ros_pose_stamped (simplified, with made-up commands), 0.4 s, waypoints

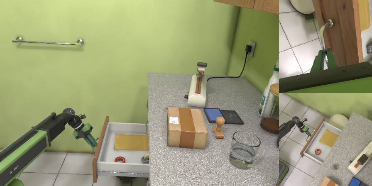R 365 614 34, 56 0 -83, 83 -2 56, 12. Camera 639 -584 940, -1 91 -41, 100 2 4
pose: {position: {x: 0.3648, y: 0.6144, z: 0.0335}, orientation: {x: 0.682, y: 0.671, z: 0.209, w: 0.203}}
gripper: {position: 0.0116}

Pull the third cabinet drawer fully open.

pose: {position: {x: 0.2578, y: 0.6130, z: 0.0324}, orientation: {x: 0.678, y: 0.676, z: 0.205, w: 0.202}}
gripper: {position: 0.0003}
